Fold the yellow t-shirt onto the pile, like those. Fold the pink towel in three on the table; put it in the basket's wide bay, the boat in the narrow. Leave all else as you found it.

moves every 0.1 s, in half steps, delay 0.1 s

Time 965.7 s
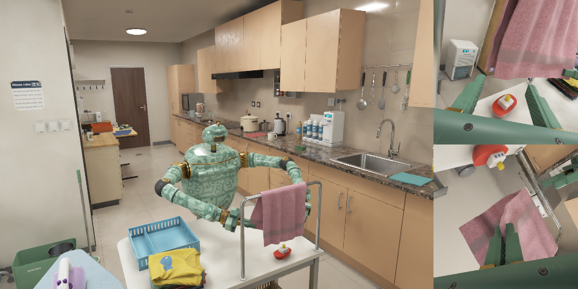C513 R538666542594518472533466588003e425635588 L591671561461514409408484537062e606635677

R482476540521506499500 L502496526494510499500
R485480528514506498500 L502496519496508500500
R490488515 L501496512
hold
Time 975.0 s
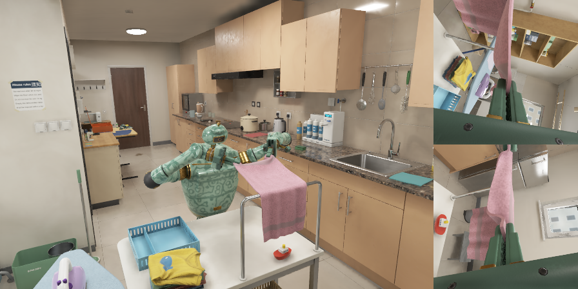C513 R523598572593524472521403489003e411625592 L561599590466524409495403476003e609602705

R497414505519506481500 L496412507495494527500
R499414506519506481500 L497416505495494527500
R498414504520506479500 L499414506494496529500
R499414502517504480500 L500414504495496527500e483476498
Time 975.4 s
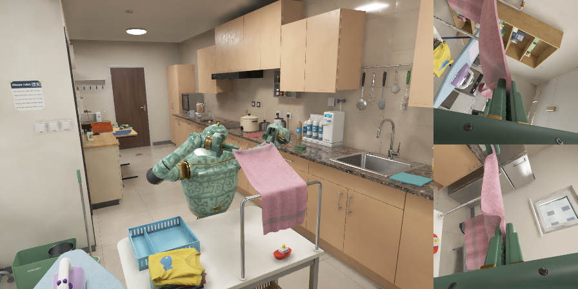C513 R523580573595515471507404474003e415620592 L561581591465514407516404479003e606598705

R499416502508502480500 L499416502490498520500e484478496
R499414502502500479500 L499414502485502515500e488486489
R499414502498498478500 L499416502483504511500
R500418500498496478500 L501418503481502510500
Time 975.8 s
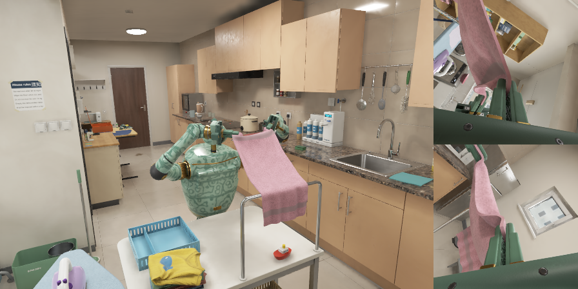C513 R522562573596502471493406468003e420614593 L561563591464503407529405486003e603594703

R500416500498496478500 L500418500481502510500
R500418500497498480500 L499418502483504511500
R500418500497498480500 L501416503483504511500
R500418500498498481500 L502418501484502510500e480488474
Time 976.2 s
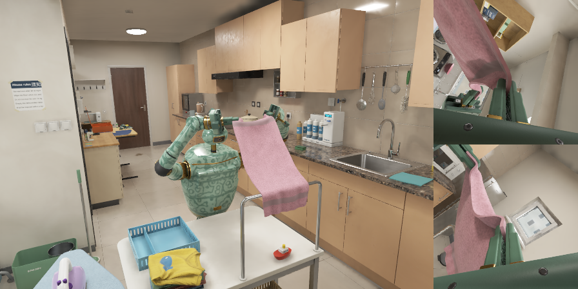C513 R523545572596489474480407469003e426610593 L561546591462489408536407496003e601593698

R500418500498498481500 L500420500484502510500e477486475
R500418500497498480500 L500420500483502511500e475486469
R498420499497496480500 L501422498483502511500e474488468
R499424497498498481500 L501424498484502510500e469488464
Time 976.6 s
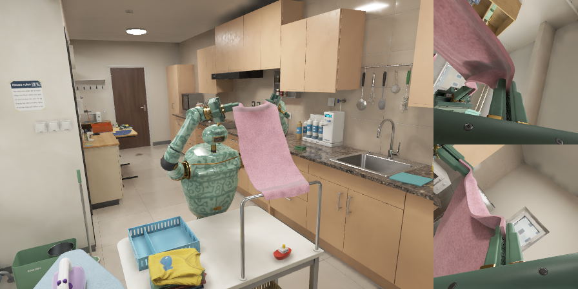C513 R523528572594476476469410470003e433603596 L561529591461476411543410506003e596591692

R501424498498498481500 L501424498484502510500e465486464
R501424498498498481500 L504426497484502510500e459484463
R501424498498498483500 L504426497485502508500
R500430496499498484500 L501432498486502509500
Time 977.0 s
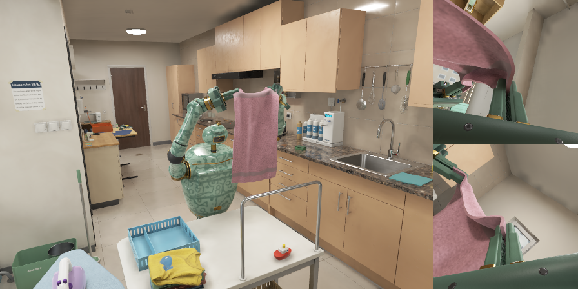C513 R523512571591464479459414470003e442596601 L562513590461464415548414514003e588588684

R499458497 L499458497
R500484500
R500496500499502497500 L502496501497500501500
hold
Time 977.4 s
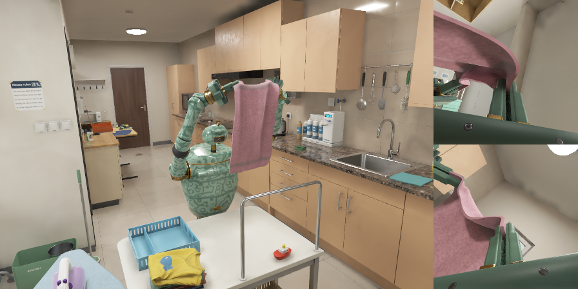C513 R524505571589459480455416470003e448590607 L562506589462459417551416518003e579585679

hold
hold
hold
R498500504 L496498503
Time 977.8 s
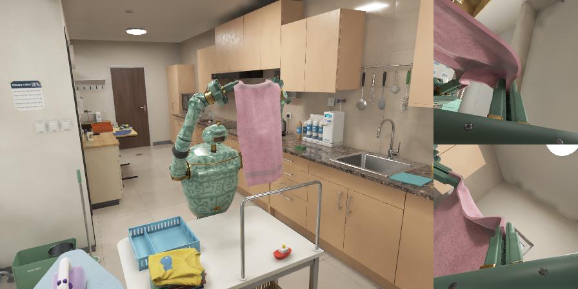C513 R524505570589459479454416470003e448590606 L562506589461459417551416518003e580585679

hold
hold
hold
hold
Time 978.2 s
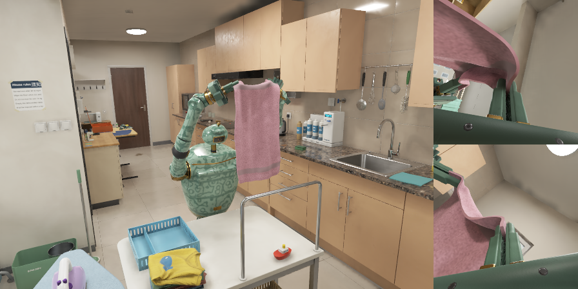C513 R523505571589459479454416470003e448591606 L562506589461459417551416518003e580585679

hold
hold
hold
hold
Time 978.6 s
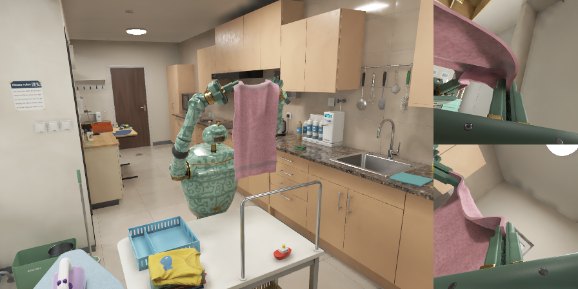C513 R524505571589459479454416470003e448591606 L562506589461459417551416518003e580585679

hold
hold
hold
hold
